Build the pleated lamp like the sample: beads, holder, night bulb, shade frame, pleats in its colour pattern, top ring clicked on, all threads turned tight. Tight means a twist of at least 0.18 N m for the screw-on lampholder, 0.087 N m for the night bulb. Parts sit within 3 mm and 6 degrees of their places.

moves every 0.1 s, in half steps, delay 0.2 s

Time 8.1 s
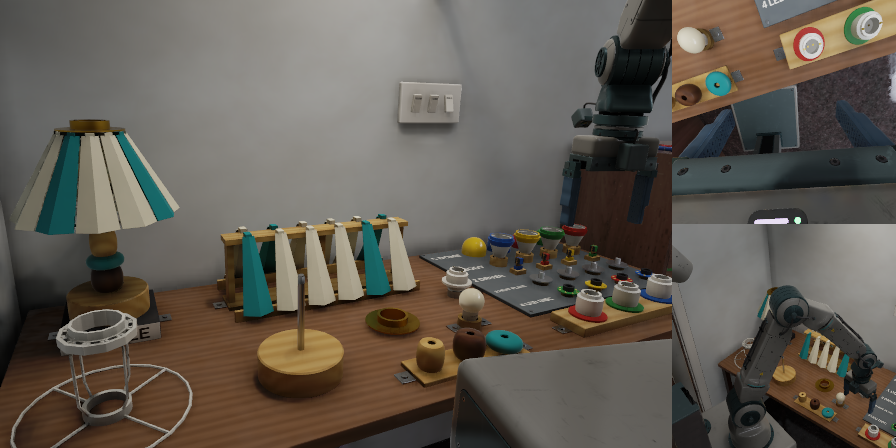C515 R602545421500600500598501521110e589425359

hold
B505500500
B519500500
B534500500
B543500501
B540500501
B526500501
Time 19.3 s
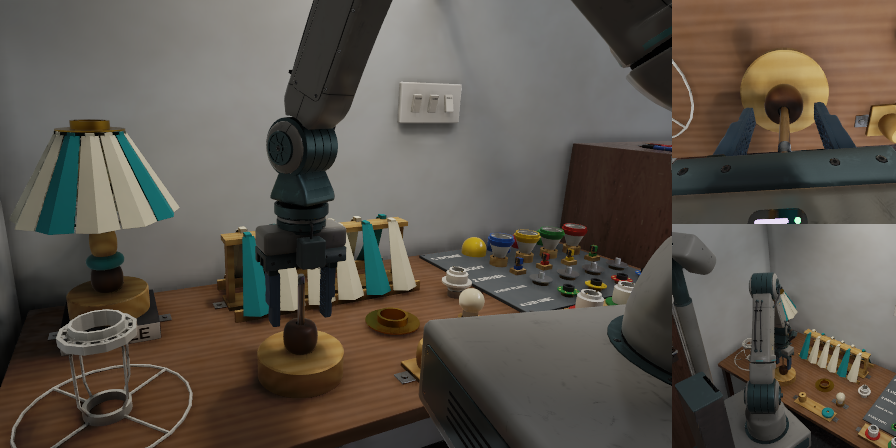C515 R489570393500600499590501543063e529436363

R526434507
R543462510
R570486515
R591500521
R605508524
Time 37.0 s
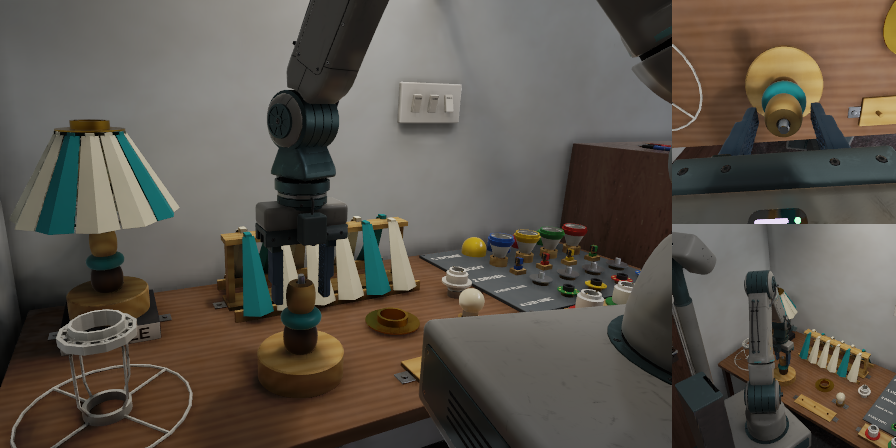C515 R489564393500600499590501543056e529434360

R519430518
R532450534
R552474552
R570490569
R582496580
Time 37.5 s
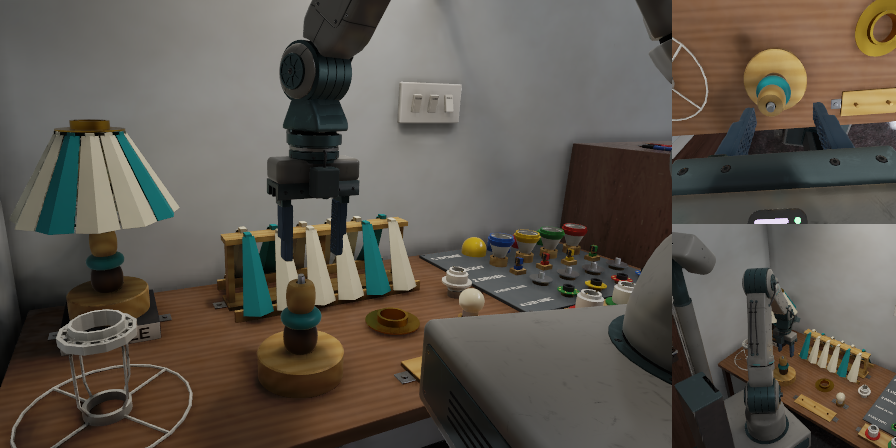C515 R497551400500600499590501543061e539428358

R585500583
R584502586502500499500
R583506584
R585510583
R585514583
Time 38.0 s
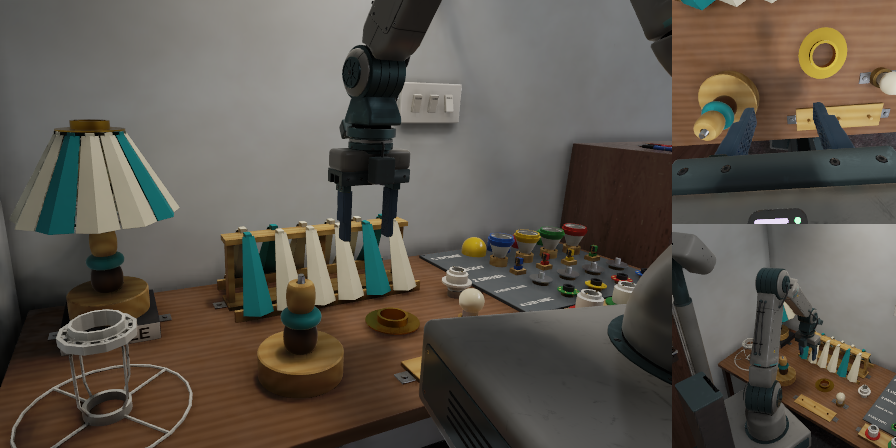C515 R516551419500600500590500543061e547428368

R585518583
R585522583
R583526581
R582530580
R580534579e518538563
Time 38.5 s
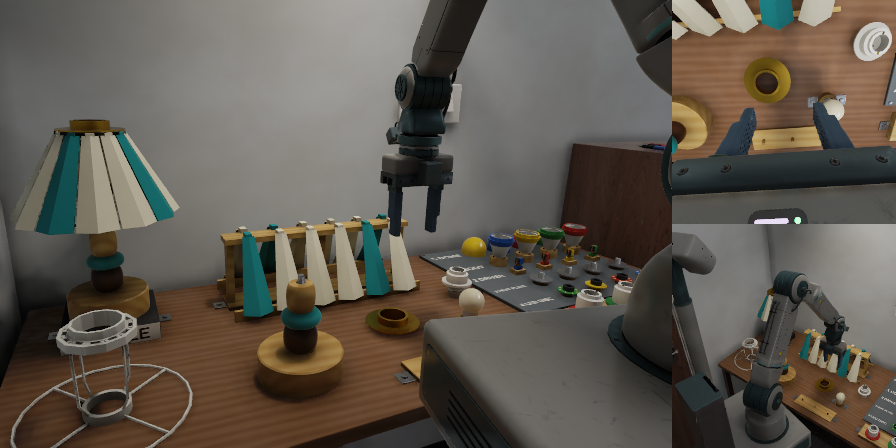C515 R537556440499600500590501543061e553433383

R580536579e521542563
R575536575e524544561
R567536564e528540556
R551540548e522538548
R534550533e513540542
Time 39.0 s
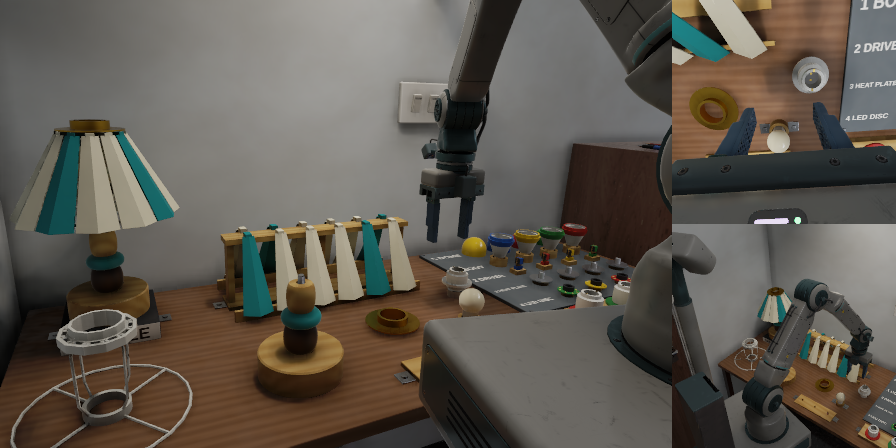C515 R556565459499600500590501543061e560443398

R518552519501500497500e505536533
R507542507e501526523
R501524502e499514513
Re499506506
R500502500
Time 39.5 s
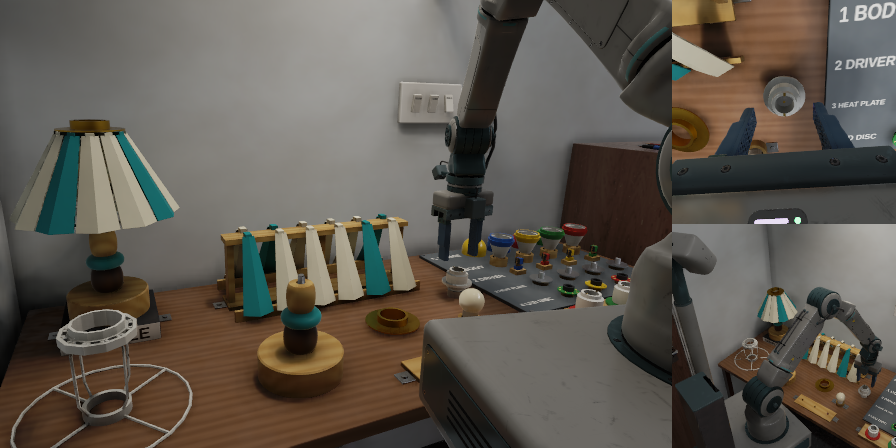C515 R561576464500600500590500543061e561451406

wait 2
R502512499
R502526499
R502540499
R500542500
R502536499
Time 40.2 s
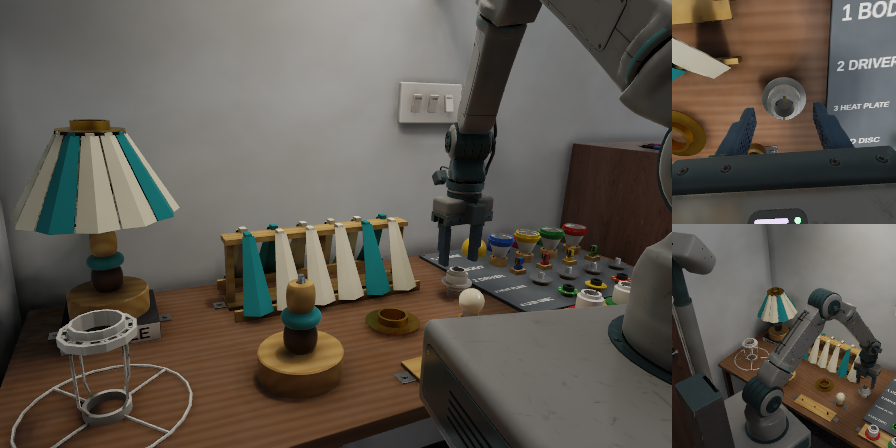C515 R561579464500600500590500543061e561454408

R500522500
R500510500
R500504500501500502478
hold
hold
